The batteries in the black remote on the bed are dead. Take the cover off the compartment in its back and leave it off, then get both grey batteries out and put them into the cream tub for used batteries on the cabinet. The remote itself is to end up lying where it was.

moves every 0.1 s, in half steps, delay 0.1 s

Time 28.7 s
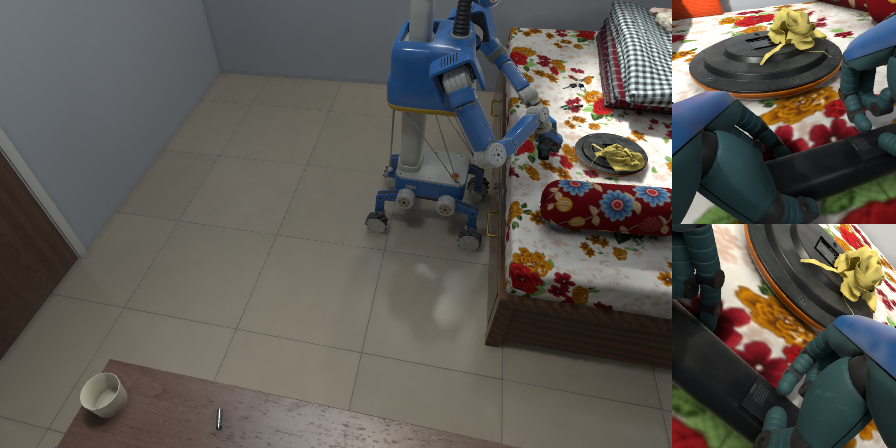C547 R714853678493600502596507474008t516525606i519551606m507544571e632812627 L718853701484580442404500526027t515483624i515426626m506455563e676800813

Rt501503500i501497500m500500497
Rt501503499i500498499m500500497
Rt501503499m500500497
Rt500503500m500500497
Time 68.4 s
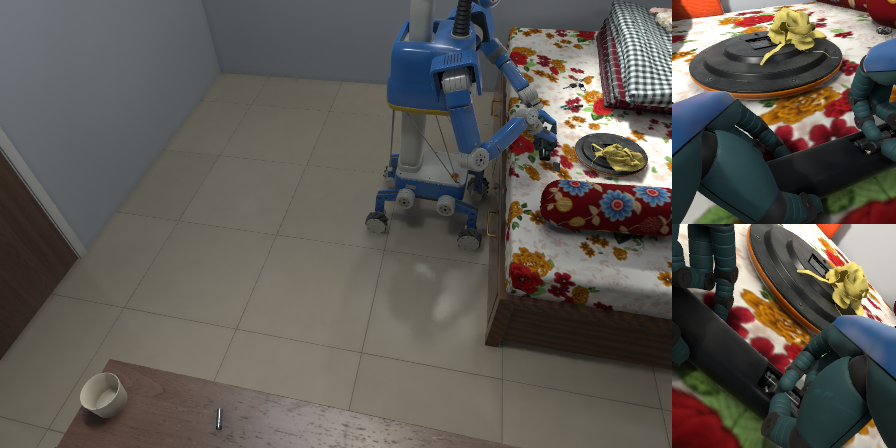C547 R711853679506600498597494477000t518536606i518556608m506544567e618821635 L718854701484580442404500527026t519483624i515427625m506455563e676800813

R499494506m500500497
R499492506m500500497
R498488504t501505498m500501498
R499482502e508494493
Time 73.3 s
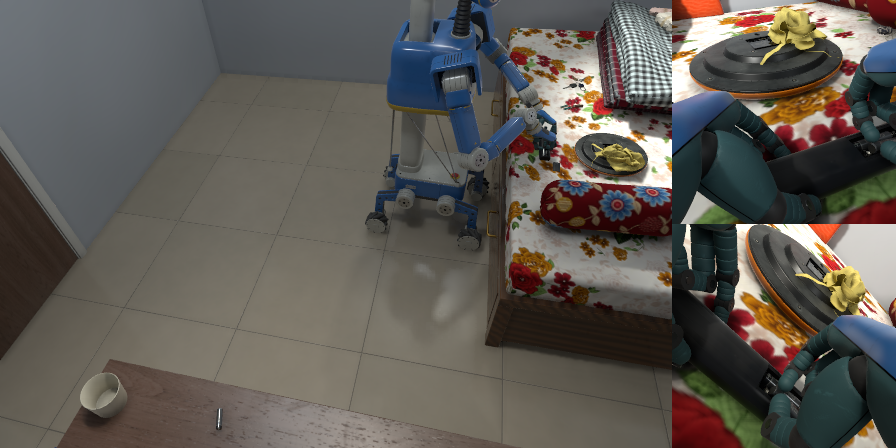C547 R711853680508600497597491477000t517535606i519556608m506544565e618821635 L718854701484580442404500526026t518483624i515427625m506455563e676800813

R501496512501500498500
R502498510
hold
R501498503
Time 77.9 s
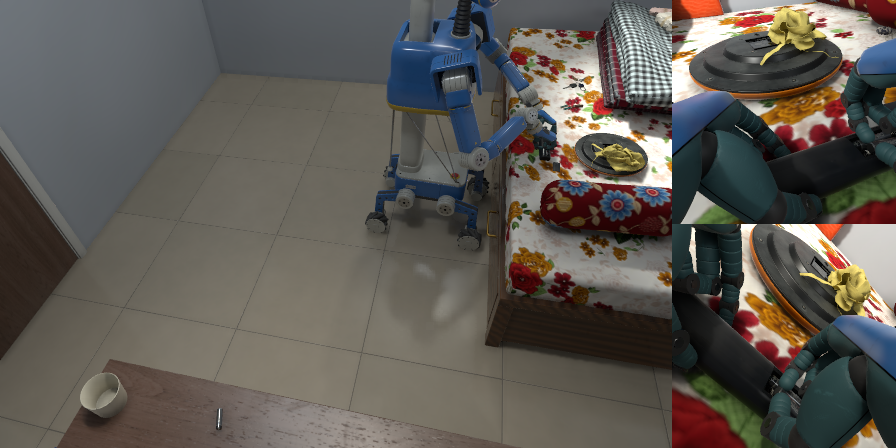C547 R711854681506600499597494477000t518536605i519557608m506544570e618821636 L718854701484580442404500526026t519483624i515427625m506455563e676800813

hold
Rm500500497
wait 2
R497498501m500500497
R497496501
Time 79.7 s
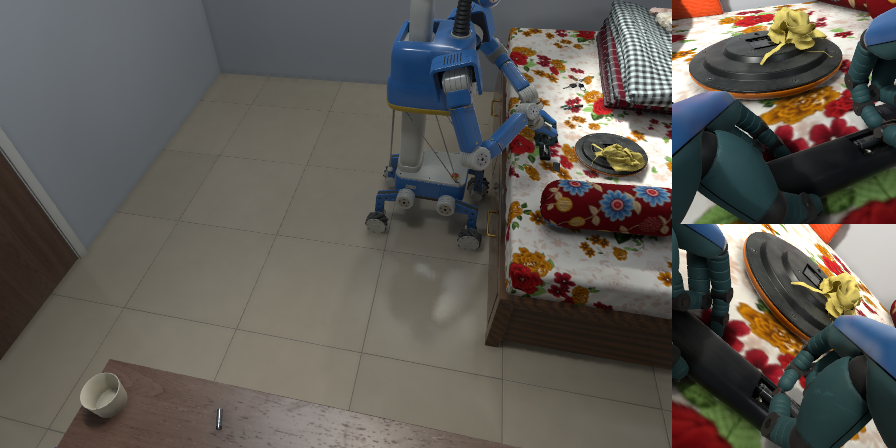C547 R711847681506600499597494477000t518536606i519557608m506545563e620821636 L718853701484580442404500527026t519483624i515427625m506455563e676800813

hold
R498494499
hold
hold
R513498493501500503500
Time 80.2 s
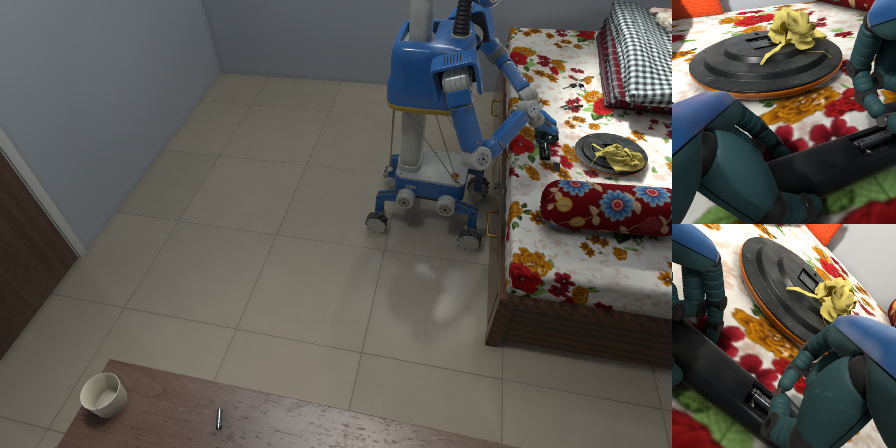C547 R711845681506600499597494477000t518536606i519557608m506545563e621821636 L718853701484580442404500526026t519483624i515427625m506455563e676800813

R529498487
R544498479502500505500
R550500476502500505500
R547508477502500505500e537482494
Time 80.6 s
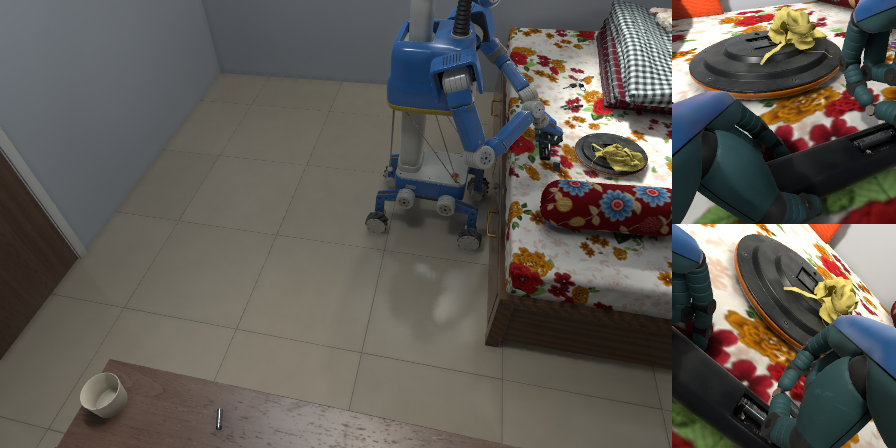C547 R716846678503600499597496477000t518536606i519557608m506545563e625819636 L718854701484580442404500526026t519483624i515427625m506455563e676800813

R538518483
R524524487501500503500
R512528495
R504530497
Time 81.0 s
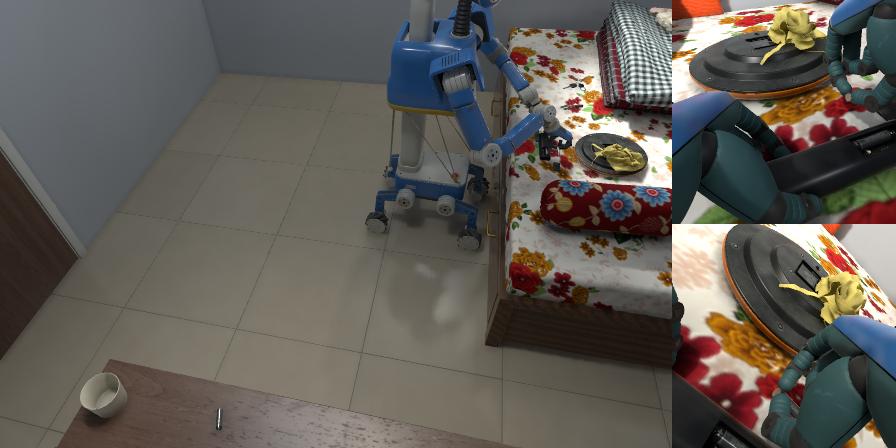C547 R724849675500600500597500477000t518536606i519557608m506545563e630817635 L718854701484580442404500526026t519483624i515427625m506455563e676800813

R501530498
R502524496
R501516498
R498508499
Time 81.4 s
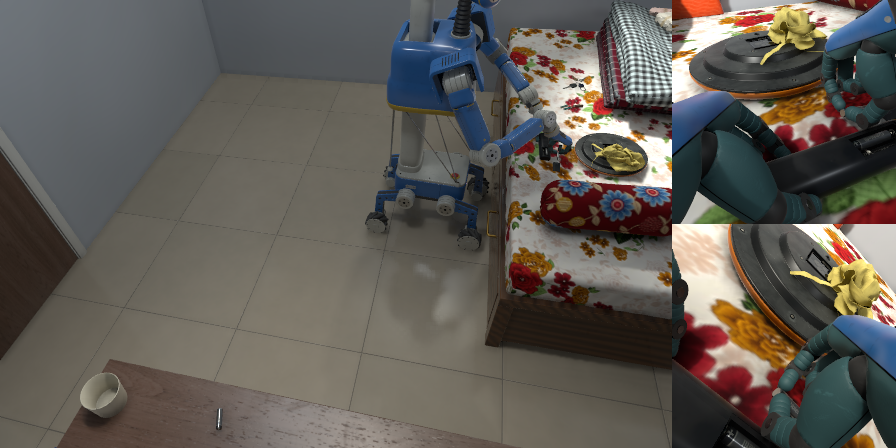C547 R725856674500600500597500477000t518536606i519557608m506545563e630817636 L718853701484580442404500526026t519483624i515427625m506455563e676800813

hold
hold
R498498499
hold
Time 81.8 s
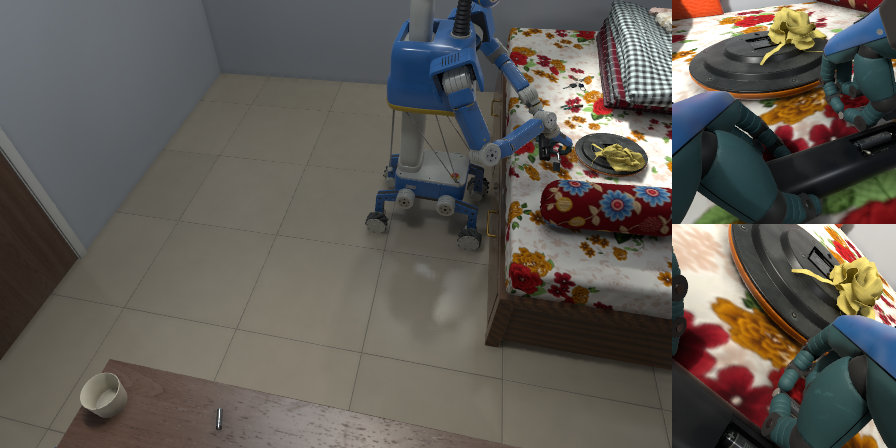C547 R725856674500600500597500477000t517536606i519557608m506545563e630817637 L718853701484580442404500526026t519483624i515427625m506455563e676800813

hold
hold
R498498499
hold
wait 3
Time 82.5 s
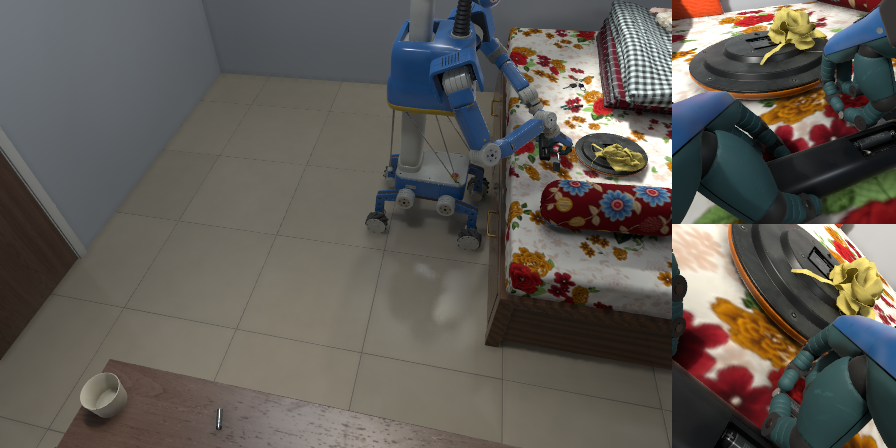C547 R725856674500600500597500477000t517536606i519557608m506545563e630817637 L718854701484580442404500526026t518483624i515427625m506455563e676800813

R498498499500500500500t500501500i500498499
Rt499500500i500499500
Rt500498500i500502500
Rt500495501i500504500
hold
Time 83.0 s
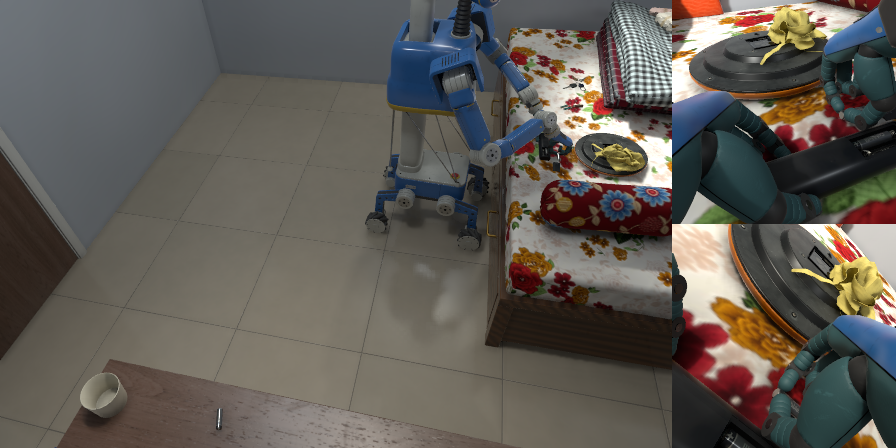C547 R725856674499600500597501477000t517536606i519557608m506545563e630817637 L718854701484580442404500527026t518483624i515427625m506455563e676800813

Rt500496501
Rt500498500
hold
Rt500498500
Lt504473493
hold
Rt501497501
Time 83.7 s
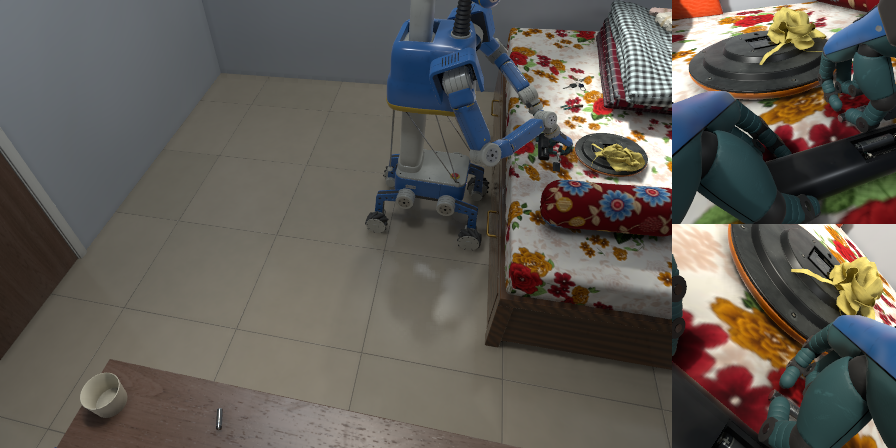C547 R725856674499600500597501477005t517533605i519561608m506545563e630817637 L718854701484580442404500527026t517483624i516428625m506455563e676800813

hold
R497484501t499485501i498513499m500499504
R496462500499500497500t499473507i497523507m500499507
R491450500496492494500t497472508m500498507
R488452501494480490500t498487505m500500506
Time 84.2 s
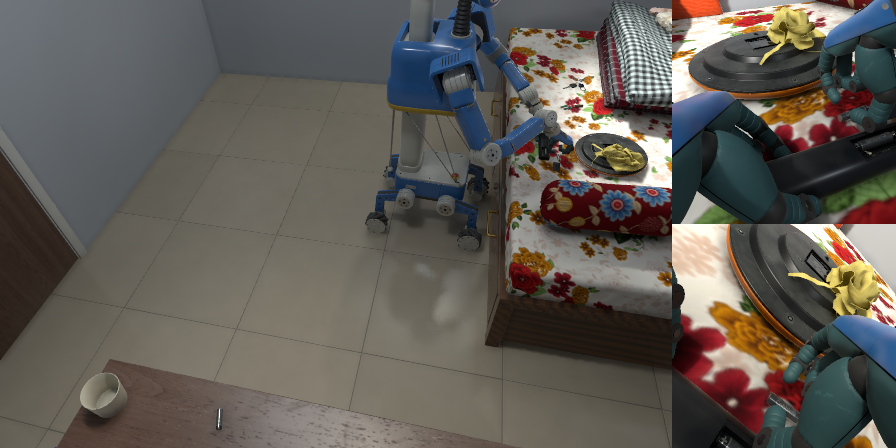C547 R725853674500600500597500477023t517520608i517572610m506544567e630817636 L718854701484580442404500527026t519483624i515427625m506455563e676799813

R487466504489468490500t499499502i499503501m500500504
R487478504487464489500t500505501m500501503
R487488504490464488500
R487492504490464488500t500502500
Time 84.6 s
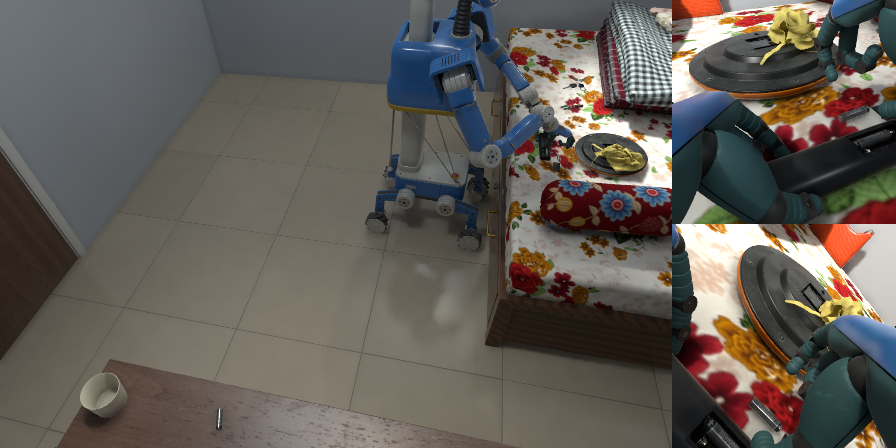C547 R723846675508599493600492499040t515509614i515583615m506543573e627815628 L718854701484580442404500527026t520483624i515428625m506455563e676800813

R487494503489464490500m500500501
R487496503487464489500
R487496503490464488500
R487496504490464488500
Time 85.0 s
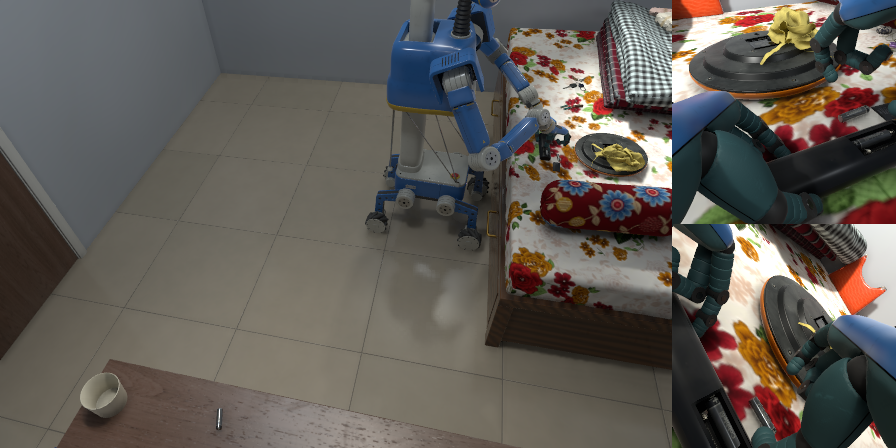C547 R721845675517598489596486523038t515510614i515583615m506544574e625812623 L718854701484580442404500527026t520483624i515428625m506455563e676800813

R487498503489464490500
R487498503487464489500
R486498502488466487500e497468461
R485498504490466488500e500466460
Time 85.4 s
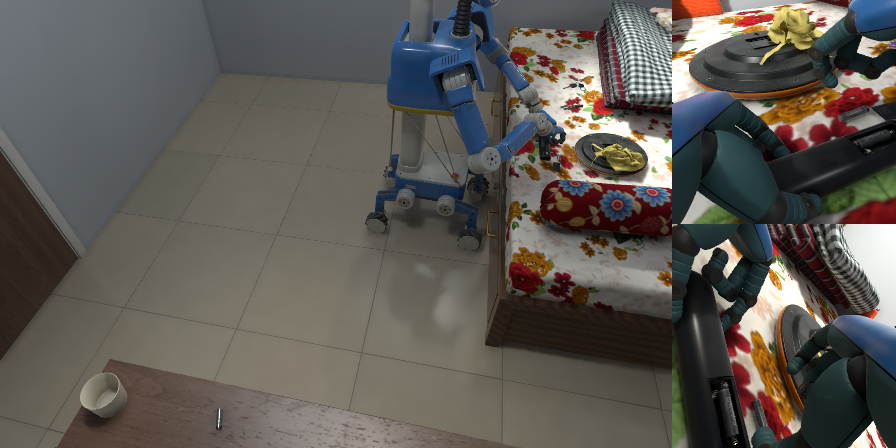C547 R719845676528595487586482548038t515510614i515583615m506544574e623808615 L718854701484580442404500527026t520483624i515428625m506455563e676800813

R486498502489464490500e503464463
R487498503489464490500
R487498503489464490500 Lt500473493
R487498503489464490500
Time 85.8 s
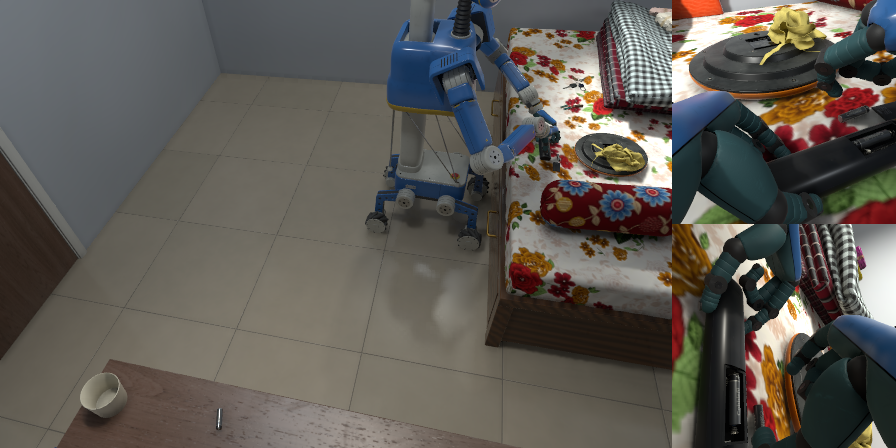C547 R717845676538591488569480569038t515510614i515583615m506544574e623801607 L718853701484580442404500527026t520483624i515428625m506455563e676800813

R488498501487464489500
R487498500488464487500
R488498501491468491500
R490496502492474494500
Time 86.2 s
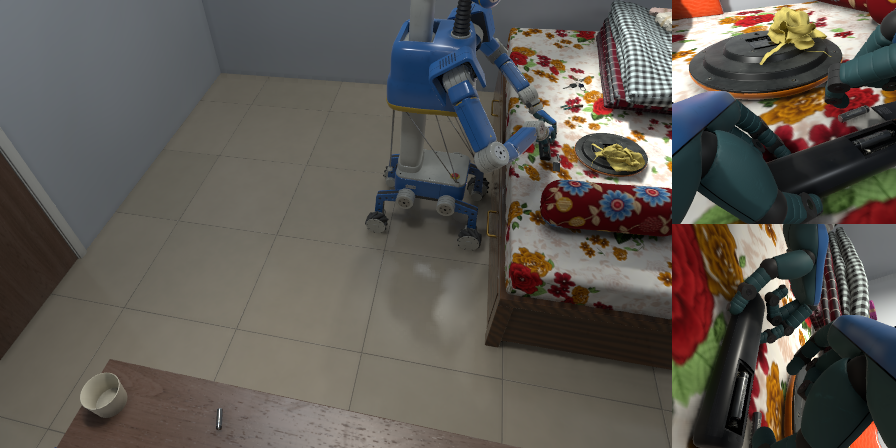C547 R715845677550586492545482588038t515510614i515583615m506544574e626790600 L718854701484580442404500526026t519483624i515427625m506455563e676800813

R495496502496484496500
hold
hold
hold
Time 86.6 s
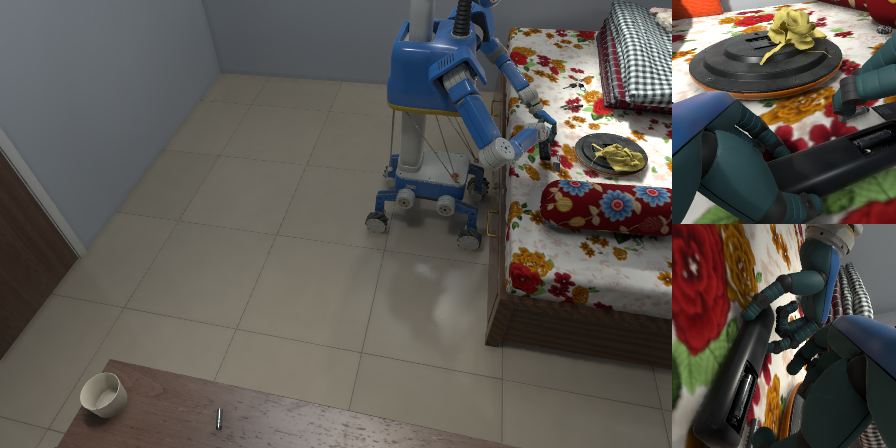C547 R714845677552585494536484592038t515510614i515583615m506544574e627787598 L718853701484580442404500526026t519483624i515427625m506455563e676800813

R504510511499498502500
R508522520
R507524517499498502500
R501518507
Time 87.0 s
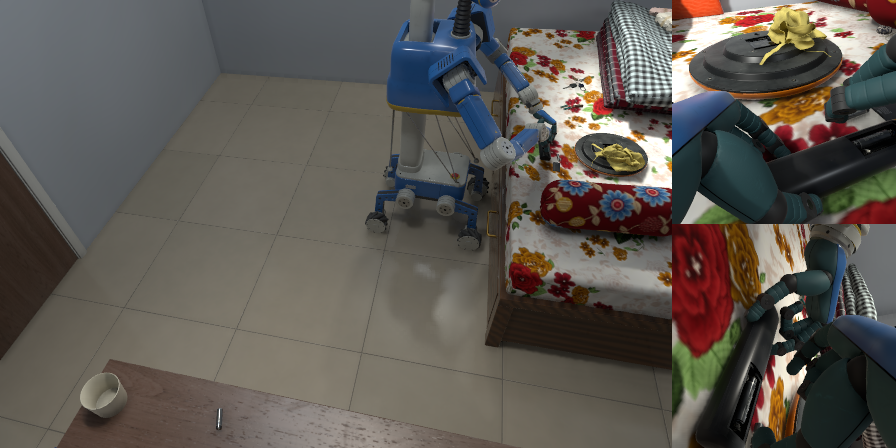C547 R715847679552585495535485592038t515510614i515583615m506544574e629788600 L718854701484580442404500526026t519483624i515427625m506455563e676800813

R499512502
R498508499
hold
hold
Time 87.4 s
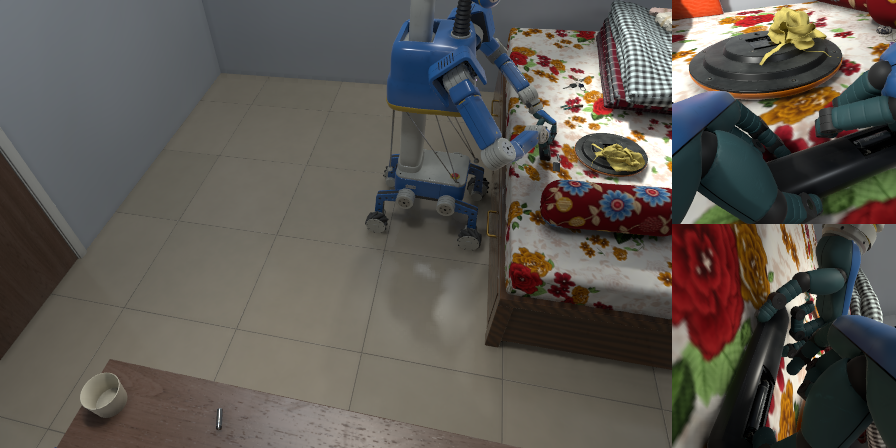C547 R715850680551586495535485593038t515511614i515583615m506544574e630789601 L718853701484580442404500526026t519483624i515427625m506455563e676800813

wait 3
R499500502
R500500504
R502500510
R503498513t501498501
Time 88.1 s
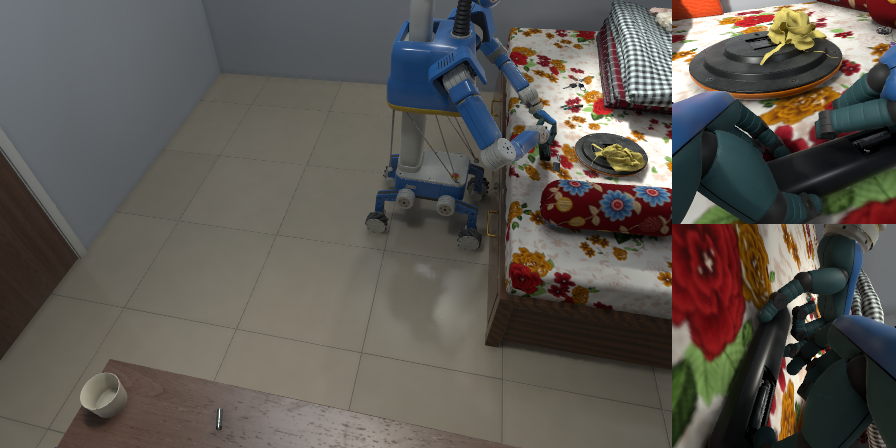C547 R715851680551586494535485593038t515511614i515583615m506544574e630790602 L718853701484580442404500526026t519483624i515427625m506455563e676800813

R504498515
R504498520
R503498521
R503500521t502503499
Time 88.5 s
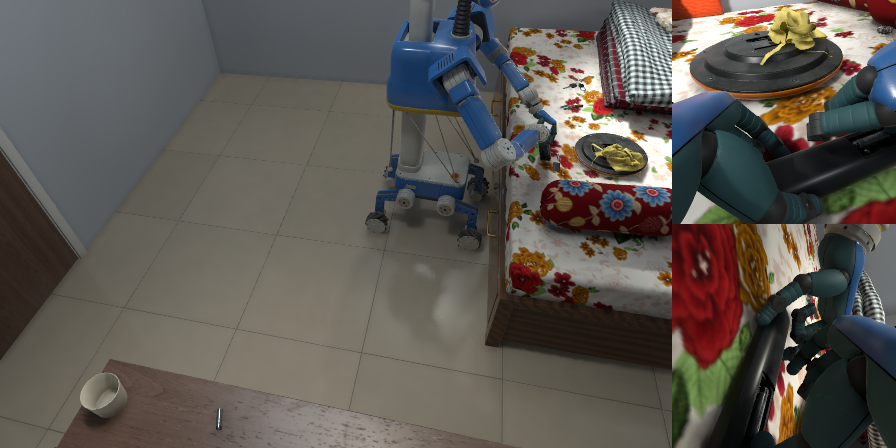C547 R716850682551586494535486593042t514507615i515583615m506544574e631791603 L718853701484580442404500526026t519483624i515427625m506455563e676800813

R502500519t502505499
Rt503507498
Rt504508498
Rt504509497
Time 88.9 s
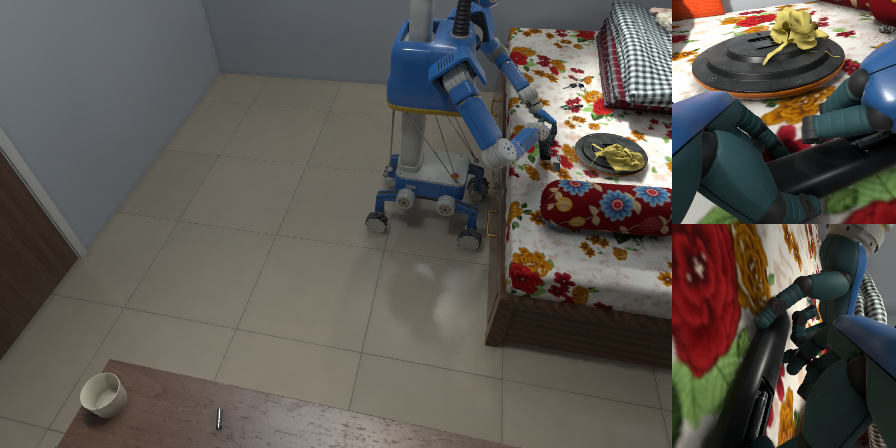C547 R716851684551586493535487593043t513506615i515583615m506544574e632792604 L718853701484580442403500526026t518483624i515427625m506455563e676799814

Rt504509497
Rt504510497
hold
Rt505510497
hold
Rt505510496
R499496520
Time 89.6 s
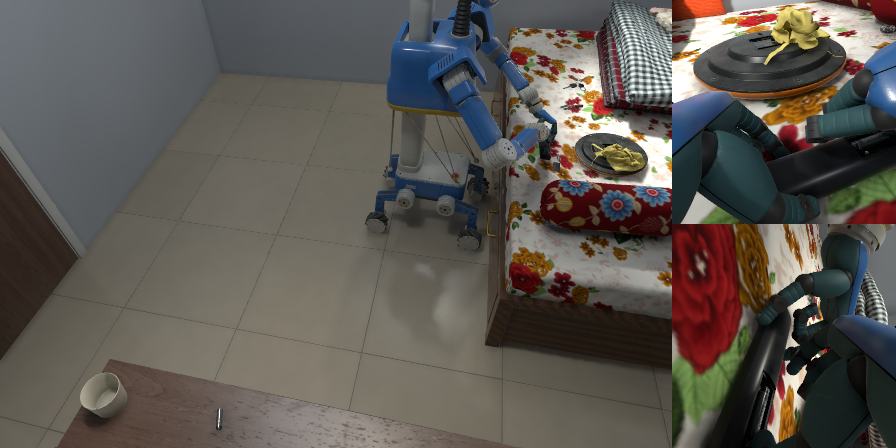C547 R716851683551586493535487593040t514509615i515583615m506544574e632792604 L718853702485580442403500526026t517483624i514427625m506455563e676799814

R499494520
R499490520
R500488518t504510496
R501486516
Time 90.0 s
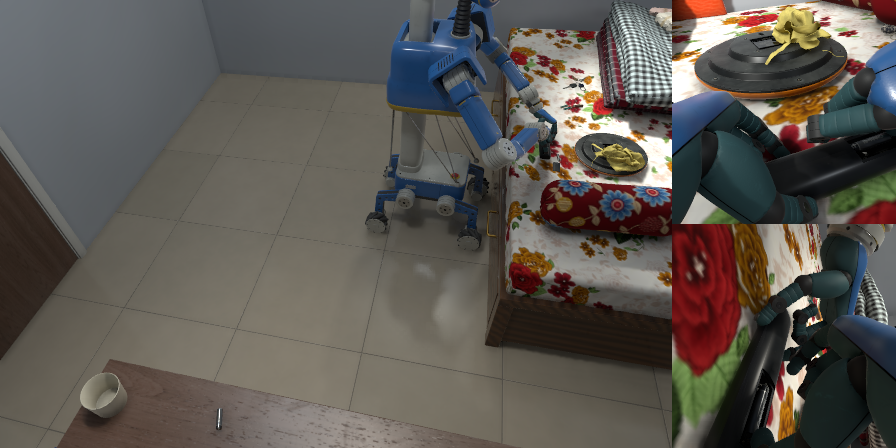C547 R716850684551586493535487593039t517509614i515583615m506544574e632792604 L719853702485580442403500526026t515483624i514427625m506455563e676799814

R501482516t502510496
R498482517t501510496
R498484517 Lt506473494
R499486515t500510497
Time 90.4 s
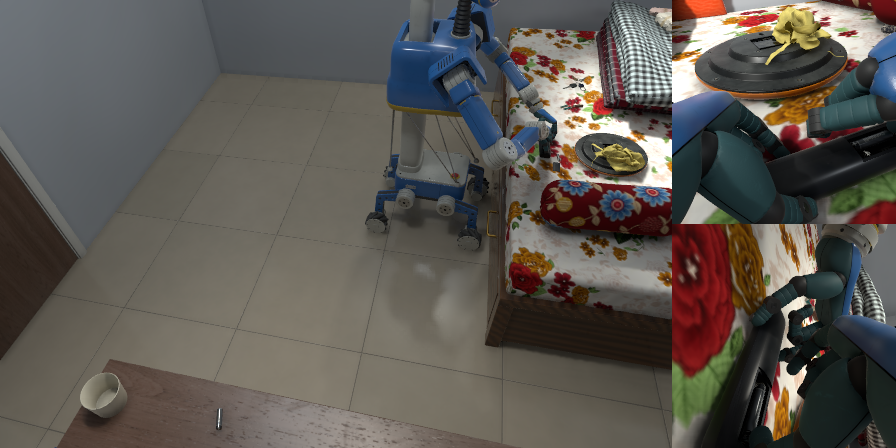C547 R716849684551586493535487593039t517510614i515583615m506544574e632791604 L719853702485580442403500526026t515483624i514427625m506455563e676799814

hold
Rt499511497
hold
hold
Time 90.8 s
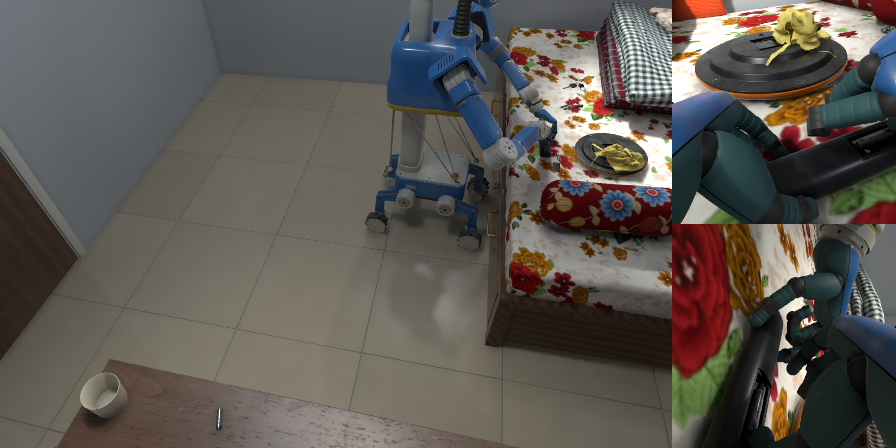C547 R716848684551586493535486593039t516510614i515583615m506544574e632791604 L719853702485580442403500526026t515483624i514427625m506455563e676799814

R498492508t500511497
R496494500 Lt507472493i504525493
R495494493
R495498484t500502500
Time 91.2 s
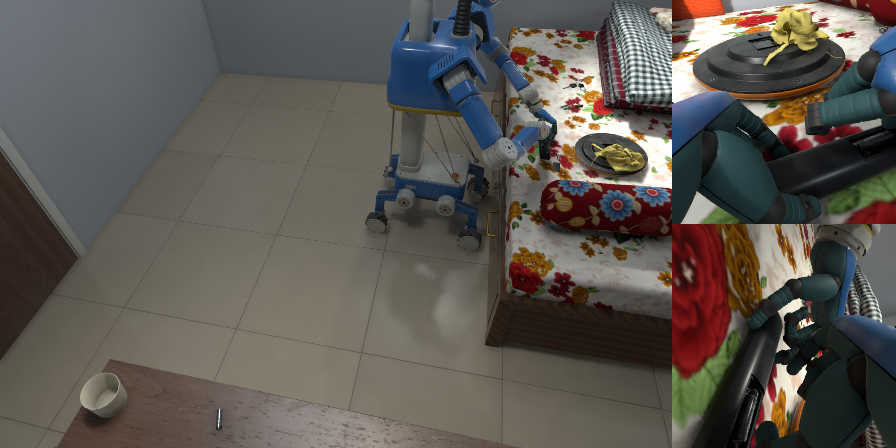C547 R716848684551586495535485593031t516517612i515583615m506544574e632790603 L718853701484580442404500526026t519483624i515428625m506455563e676799814

R494498481t499493503 Lt501473494
R494498481t500496498i501495492 Lt499476495i503522494
R496490485504506502500t502507494i502489492 Lt499477495i503521494
R498480490505514503500i502489494
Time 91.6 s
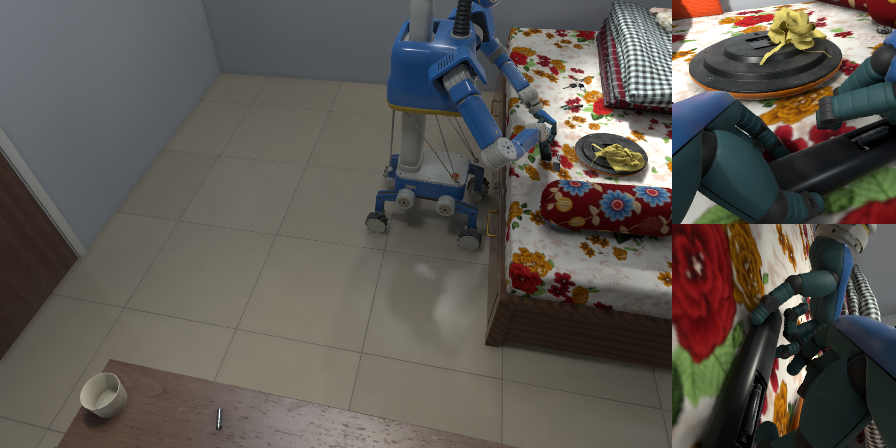C547 R715847679551586495536484592029t516517610i516577609m506544574e629788601 L718853701484580442404500527026t521483624i515428625m506455563e676800813

R496482494509524504500t501508496i501490498 Lt499477495
R497490492512534508500t501509499i501488500 Lt498481496i502518496
R499496493513538509500i501490500
R499498493512538508500i501495500
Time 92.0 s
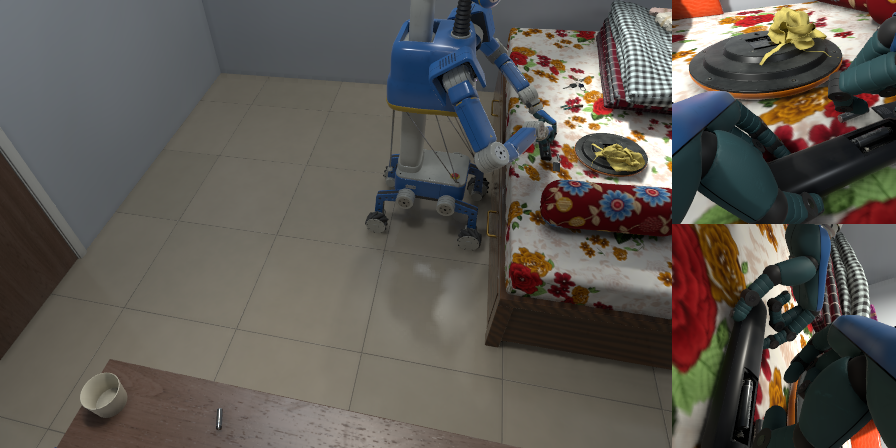C547 R715845678546589492553481583013t517527607i517566608m506544574e625794602 L718853701484580442404500526026t520483624i514427625m506455563e676800813

R498500495513536506500t500503500 Lt499484498i503515497m500500499
R498500495513538506500t499496499i500497499m500500499 Lt499488498i502512498
R499500493513538509500t500499500i500498500m499500500
R499498493513538509500t500502500m499500500 Lt499487498
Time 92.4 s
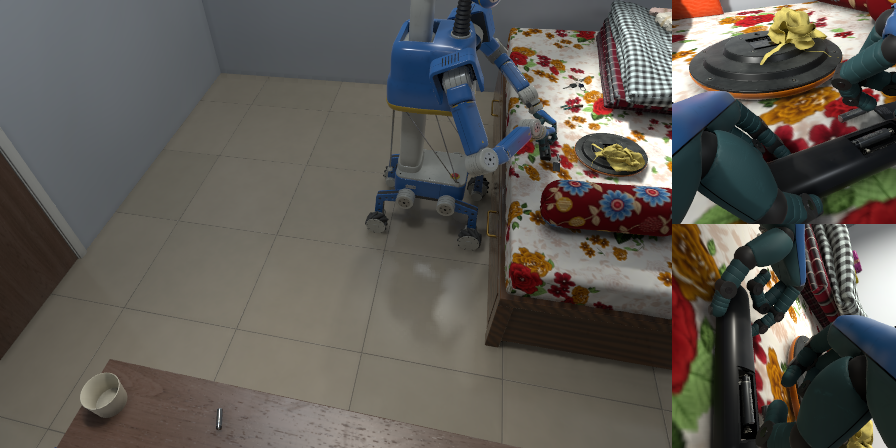C547 R714846676537592489576477561009t517528606i518561607m506543574e617806611 L718853701484580442404500526027t519483624i515427625m506455562e676800813

R499498493512538508500m500500501
R498500495512536508500t500501500 Lt499484498i502515497m500500501
R498500495512536508500t500501499i500497499m500500499 Lt499482497i502517496
R499500493512538508500t500502500i499500500m500501500 Lt500479496i503520495
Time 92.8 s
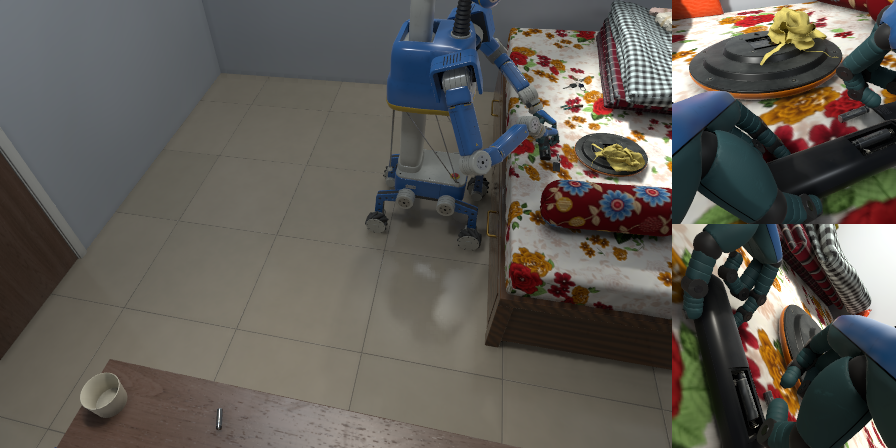C547 R714846675529595489589478540006t517531607i518561608m506543574e615812617 L718853701484580442404500526027t519483625i515427625m506455562e676800813

R499498493513538506500t500502499i500498499m500500499 Lt500487498i502513498m500499500
R499500493513536506500t500501500i500501500m500500501 Li502512498
R497500492513536509500e499520538
R497500492513538509500
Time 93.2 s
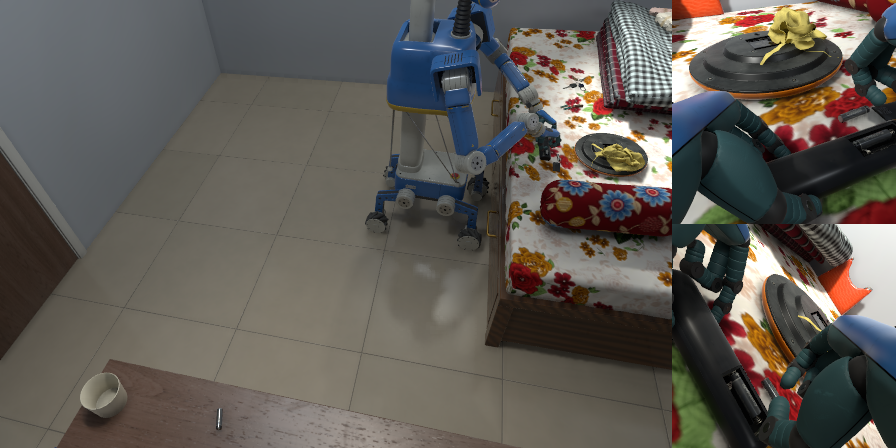C547 R714847674521597491597481513004t517533606i518560607m506543574e613818626 L718853701484580442404500526027t518483625i515427625m506454563e676800813

R499500493512538508500
R499500493512536508500
R499498493510530507500
R498500495506522505500
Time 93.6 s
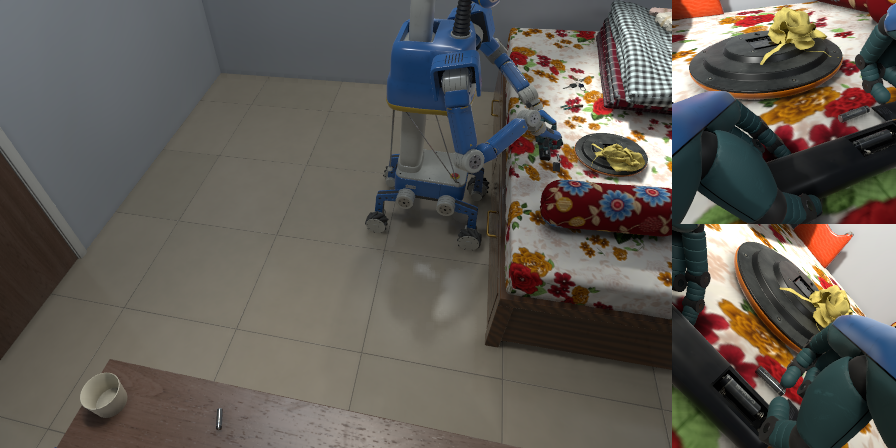C547 R713847672513599496598487486004t517533606i518561607m506543574e613822634 L718853701484580442404500526028t518483625i515427625m506454563e676800813

hold
R498498499502504501500
hold
hold
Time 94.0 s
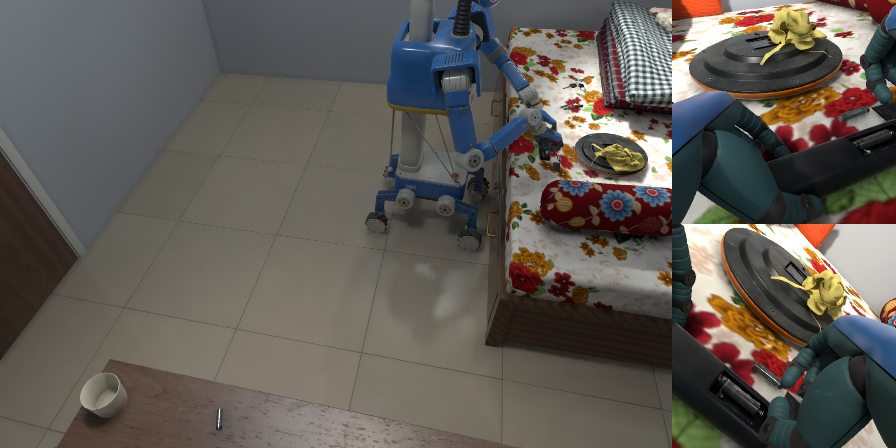C547 R713848672510599498597489478004t517533606i518561607m506543574e614823638 L718853701484580442404500526028t518483625i515427625m506454563e676800813

R498496504496490498500t499488500i498512500
R500496504492480494500t498480506i497522507 L498500499
R499494506490472493500t497482507
R499494506488466492500t498487506 L498502499
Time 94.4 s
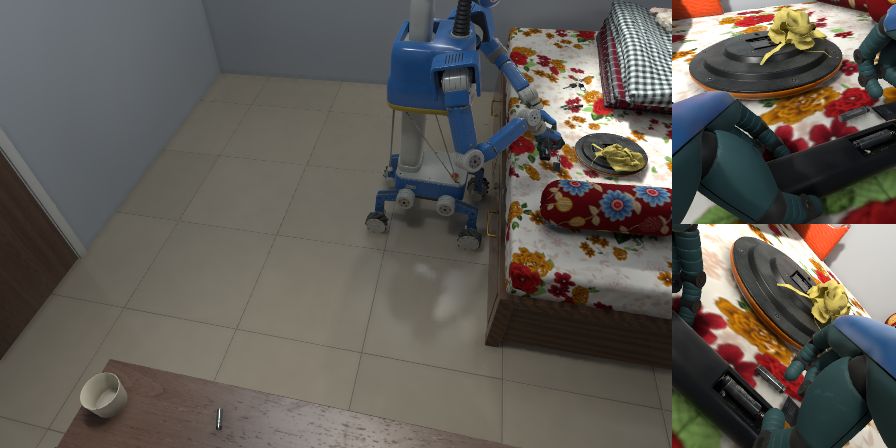C547 R713847673514599495598486490030t516517611i515579613m506543574e613822634 L718854701484580442404500526028t518483625i515427625m506454563e676800813

R499492506487464491500e501480453 Lt500485498i501515497
R499494506487462491500 L498504499t500486498i501514497
R501494507488462492500 Lt500483497i501516496
R500494509488462492500t501500500 L497506501t500480496i502519496
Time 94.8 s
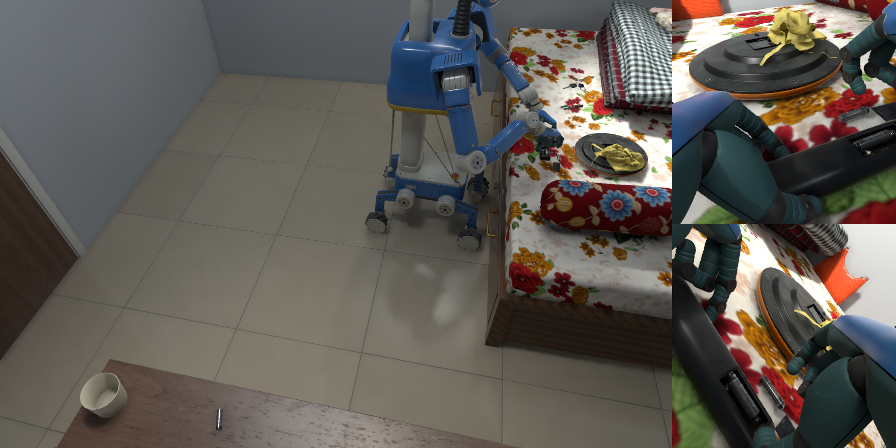C547 R714847674521597490597481515038t515510614i515582614m506543574e614819627 L718854701484579441404500527028t518483625i515427625m506454563e676800813

R500494509489464490500 Lt501477495i503521495
R499494506488464492500 L497508501t501475494i503523494
R499494506487464491500 Lt501473493i503526492
R499494506487464491500
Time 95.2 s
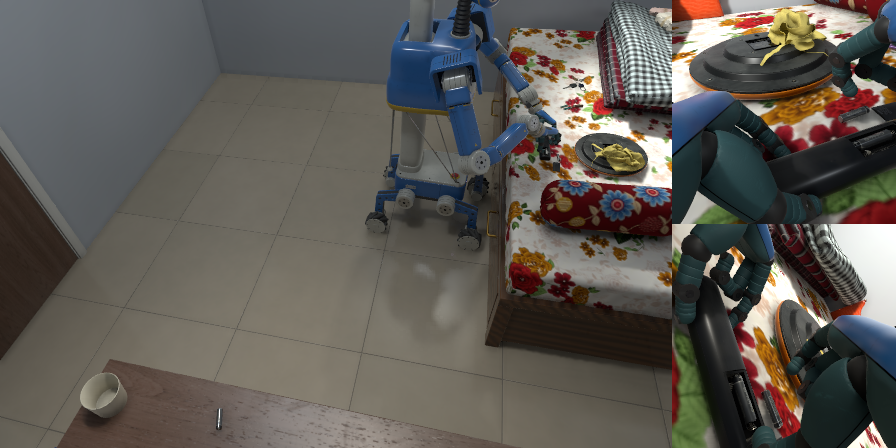C547 R714845676531594488587477544038t516511614i515583614m506543574e615812617 L718854701485579441404501527027t518483624i515427625m506454563e676800813

R499496506488462492500
R502494505488462492500
R501494507488464492500
R499496506488464492500
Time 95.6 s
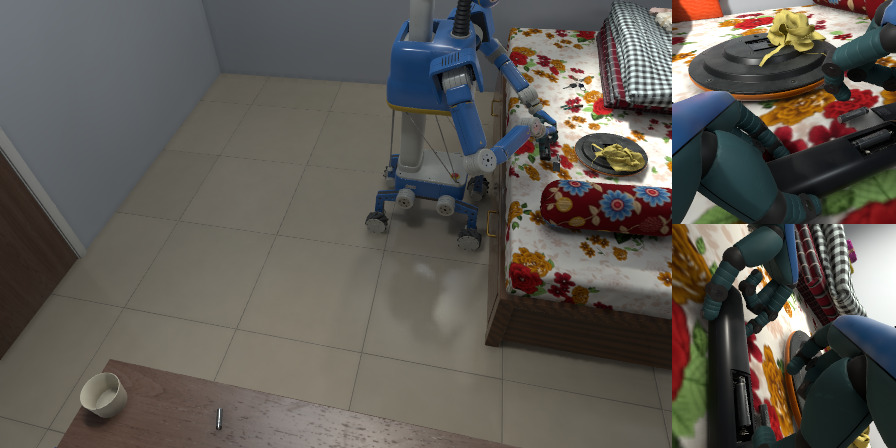C547 R715845677540591489570478567038t516511614i515583614m506543574e619804609 L718854700485579441404501527027t518483624i514427625m506454563e676800813

R499496506487462491500
R502496505487462491500
R502496505488464492500
R500498504488464492500
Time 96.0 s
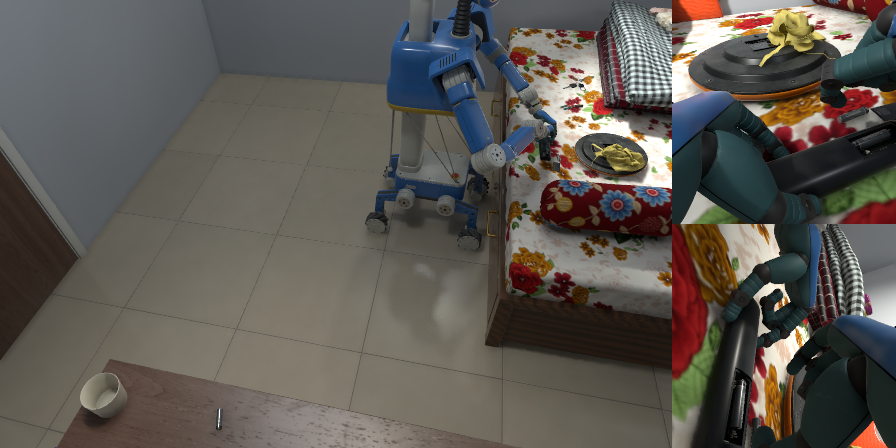C547 R715844679548587492549481585038t516511614i515583614m506543574e625794603 L718854700485579441404501527027t518483624i514427625m506454563e676800813

R499502506489472495500
R500508504493482496500
R499506502498490499500
hold
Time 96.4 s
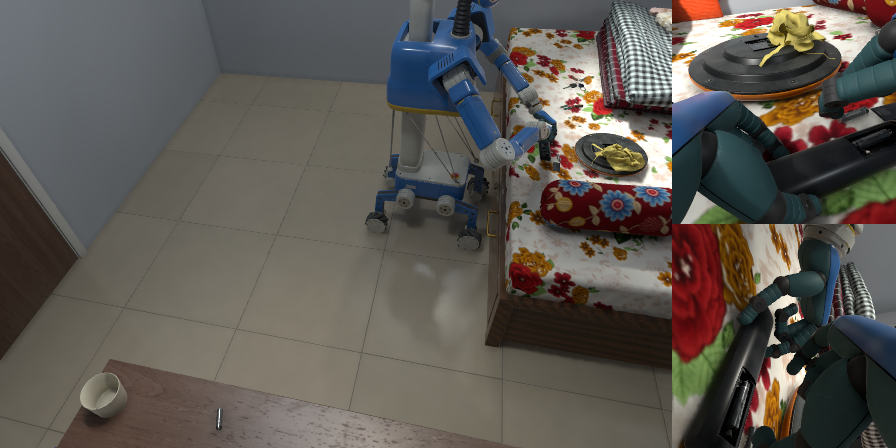C547 R715845680552585495535484593038t516511614i515583614m506543574e629788600 L718854700485579441404501527027t518483624i514427625m506454563e676800813

R500498500
hold
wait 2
R501512503
R502524505
